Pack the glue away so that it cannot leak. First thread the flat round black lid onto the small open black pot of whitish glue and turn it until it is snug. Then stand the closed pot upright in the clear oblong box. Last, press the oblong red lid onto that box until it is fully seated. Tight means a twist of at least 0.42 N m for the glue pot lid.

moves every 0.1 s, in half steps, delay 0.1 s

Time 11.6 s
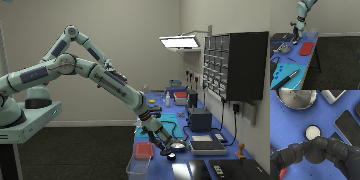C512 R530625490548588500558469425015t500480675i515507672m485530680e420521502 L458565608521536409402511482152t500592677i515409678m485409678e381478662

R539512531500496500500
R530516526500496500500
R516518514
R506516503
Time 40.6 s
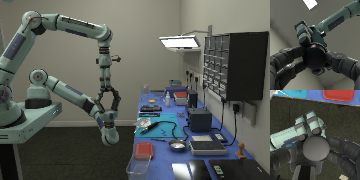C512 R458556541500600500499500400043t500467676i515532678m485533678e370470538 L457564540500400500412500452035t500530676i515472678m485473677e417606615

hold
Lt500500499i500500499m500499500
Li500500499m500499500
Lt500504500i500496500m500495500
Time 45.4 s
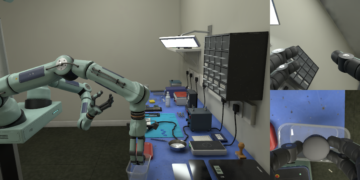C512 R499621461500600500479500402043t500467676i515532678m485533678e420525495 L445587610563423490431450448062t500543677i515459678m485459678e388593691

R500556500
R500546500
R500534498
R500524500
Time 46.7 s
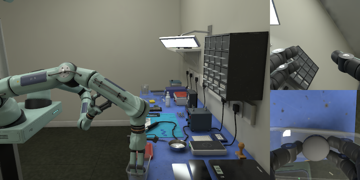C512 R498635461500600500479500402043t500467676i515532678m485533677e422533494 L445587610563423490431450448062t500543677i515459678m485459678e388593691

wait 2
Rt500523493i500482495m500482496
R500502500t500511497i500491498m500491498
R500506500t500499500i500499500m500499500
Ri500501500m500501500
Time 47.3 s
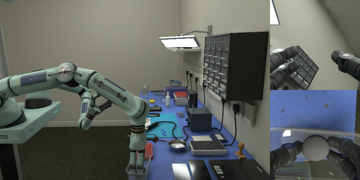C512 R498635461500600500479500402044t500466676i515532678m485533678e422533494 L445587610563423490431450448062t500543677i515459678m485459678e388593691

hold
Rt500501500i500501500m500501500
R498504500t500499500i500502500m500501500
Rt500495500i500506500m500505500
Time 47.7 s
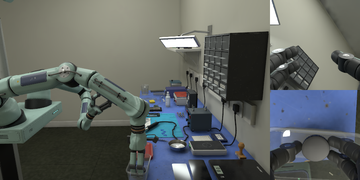C512 R498635461500600499479500402047t500464677i515533678m485535678e422533494 L445587610563423490431450448062t500543677i515459678m485459678e388593691

Rt500494500i500507500m500506500
Rt500496500i500506500m500504500
Rt500499500i500505500m500501500
Ri500501500
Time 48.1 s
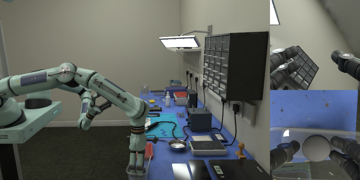C512 R498636461500600500479500402058t500459677i515540678m485540678e422533494 L445587610563423490431450448062t500543677i515459678m485459678e388593691

Ri500499500
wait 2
R500492500
R500482500
R500464500
R500448500
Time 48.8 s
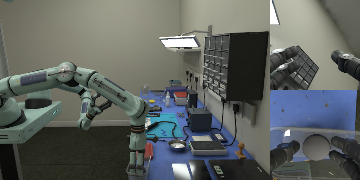C512 R498634461500600500479500402058t500459677i515540678m485540678e422532494 L445587610563423490431450448062t500543677i515459678m485459678e388593691

R500436500
R500434500
R500444500
R500460500
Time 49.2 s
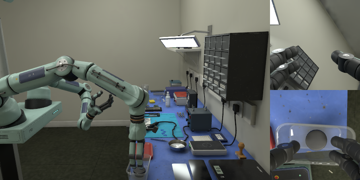C512 R498622461501600500479500402058t500459677i515540678m485540678e420525495 L445587610563423490431450448062t500543677i515459678m485459678e388593691

R498478500
hold
hold
hold
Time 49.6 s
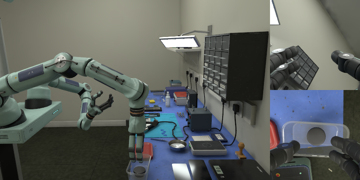C512 R498616461500600500479500402058t500459677i515540678m485540678e419522495 L445587610563423490431450448062t500543677i515459678m485459678e388593691

R501498508500508500500t500497500i500502500m500502500
R504496518500516500500t500494500i500506500m500506500
R506492531500526500500t500491500i500509500m500509500
R508490543500534500500t500489500i500511500m500511500
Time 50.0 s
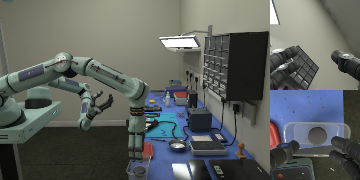C512 R498616463500600500473500404062t500457677i515541678m485541678e420522496 L445587610563423490431450448062t500543677i515459678m485459678e388593691

R507490550500538500500t500489500i500511500m500512500
R507492550500538500500t500488500i500512500m500512500
R507494548500540500500t500489500i500512500m500512500
R508494547500540500500t500488500i500512500m500511500
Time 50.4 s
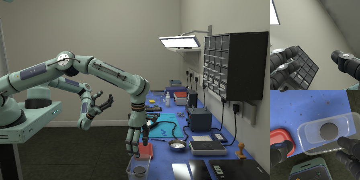C512 R500614472500600500450500414088t500444677i515554678m485555678e420521503 L445587610563423490431450448062t500543677i515459678m485459678e388593691

R509494549500540500500t500490500i500510500m500510500
R509496549500538500500
R509500549500538500500
R508502547500540500500
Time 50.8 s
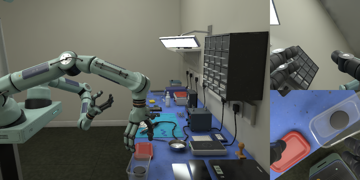C512 R501613482500600500427500431113t500431677i515567678m485567678e420521510 L445587610563423490431450448062t500543677i515459678m485459678e388593691

R509504549500540500500i500501500
R507508550502540500500
R507512550502538500500
R507514548500538500500
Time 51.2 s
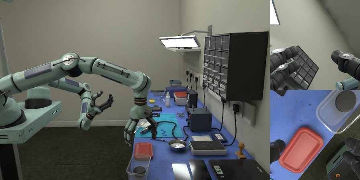C512 R503614493500600500411500455115t500430677i515568678m485568678e420524517 L445587610563423490431450448062t500543677i515459678m485459678e388593691

R508518547500538500500
R509518549500540500500
R508520547500540500500
R508518545500538500500
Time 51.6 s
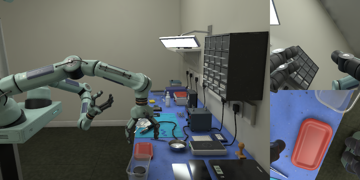C512 R504618502500600500402500482115t500430677i515568678m485568678e420528523 L445587610563423490431450448062t500543677i515459678m485459678e388593691

R505514538500528500500
R504510526500520500500
R502504512
hold
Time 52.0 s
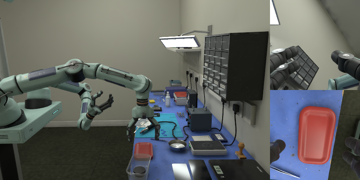C512 R506621510500600500400500504115t500430677i515568678m485568678e420532527 L445587610563423490431450448062t500543677i515459678m485459678e388593691

hold
hold
R500514500
R498532500500502500500
R498548500e503528508
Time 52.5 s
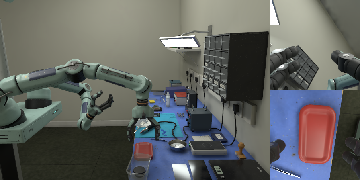C512 R506622511500600500400500505115t500430677i515568678m485568678e420533528 L445587610563423490431450448062t500543677i515459678m485459678e388593691

R498554502e503532508
R498552502e505530503
R500544500e502524500
R500532500
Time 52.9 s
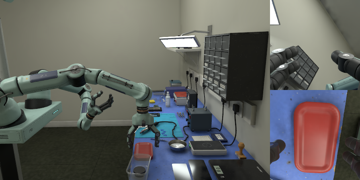C512 R505632511500600500400500506115t500430677i515568678m485568678e421539529 L445587610563423490431450448062t500543677i515459678m485459678e388593691

R500520500
R500508500
hold
hold
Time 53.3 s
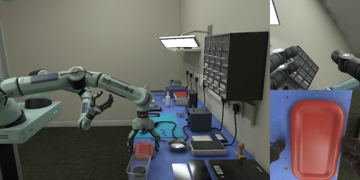C512 R505637511500600500400500506115t500430677i515568678m485568678e422542528 L445587610563423490431450448062t500543677i515459678m485459678e388593691

Rt500502500i500498500m500498500
Rt500506500i500495500m500494500
Rt500509500i500492500m500491500
Rt500510500i500490500m500489500
Rt500508500i500489500m500489500
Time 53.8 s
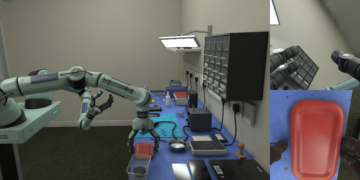C512 R505637511500600500400500506102t500437677i515563678m485561678e422542528 L445587610563423490431450448062t500543677i515459678m485459678e388593691

Rt500506500i500489500m500494500
Rt500498500i500498500m500497500
Rt500509500i500492500m500490500
Rt500520499i500485499m500483499
Rt500524499i500483499m500482499
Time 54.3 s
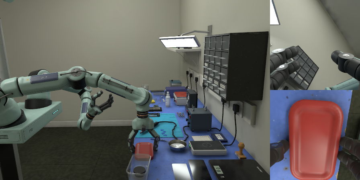C512 R505637511500600500400500506093t500440677i515556678m485555678e422542528 L445587610563423490431450448062t500543677i515459678m485459678e388593691

Rt500528497i500479498m500477498
Ri500478498
hold
Rm500477498
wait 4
R500496500
R498482500
R498462500
R500434500500502500500
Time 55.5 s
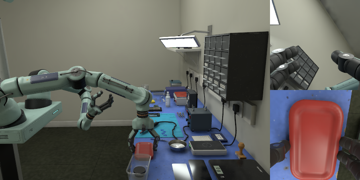C512 R505636511500600500400500506091t500441677i515555678m485555678e422541529 L445587610563423490431450448062t500543677i515459678m485459678e388593691

R499414496
R491412479500504500500
R478426459500504500500
R467458434500506500500
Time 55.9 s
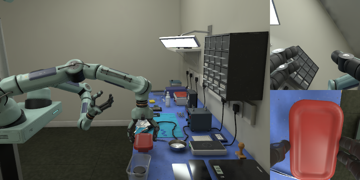C512 R504620510500600500400500507091t500441677i515555678m485555678e420531529 L445587610563423490431450448062t500543677i515459678m485459678e388593691

R460488417500508502500
R457504409500508502500
R457506407500508500500e497476476
R457504407500508500500
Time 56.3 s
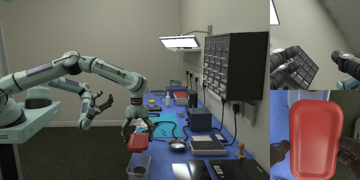C512 R497615494500600500401500512091t500441677i515555678m485555678e418521525 L445587610563423490431450448062t500543677i515459678m485459678e388593691

R457504407498508500500
R457504409498506500500
R458504415500506502500
R466502432500506502500
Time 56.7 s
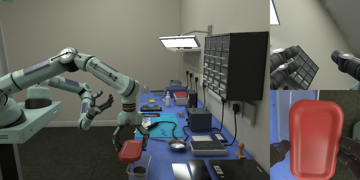C512 R489616475501600500402501518091t500441677i515555678m485555678e417517519 L445587610563423490431450448062t500543677i515459678m485459678e388593691

R477502453
R489502477498502500500
R497500492
hold
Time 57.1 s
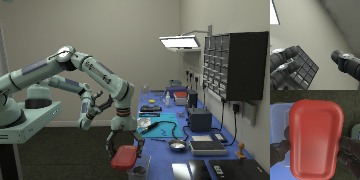C512 R484617464500600500402500520091t500441677i515555678m485555678e417515513 L445587610563423490431450448062t500543677i515459678m485459678e388593691

hold
R514500498498500498500
R528502496497500496500
R546506496495500495500
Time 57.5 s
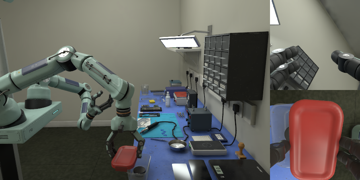C512 R484617464500600499402501521091t500441677i515555678m485555678e417516514 L445587610563423490431450448062t500543677i515459678m485459678e388593691

R556508494493500493500
R550512495495500493500
R536514495497500494500
R518516498497500496500
